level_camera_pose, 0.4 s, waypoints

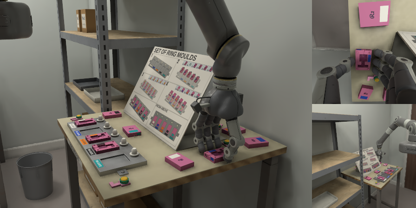R 175 349 741, -2 100 3, -47 -4 88, 52, tips 0 -39 176, 30 37 178, 0 36 178, -30 37 178. Base. Camera 376, 0 28 96, 100 0 0
R544587435498600503453496588052t500500500i500500500m500500500r500500500 B500500500

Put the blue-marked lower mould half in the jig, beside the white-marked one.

R544588436498600503453496588052r500501500
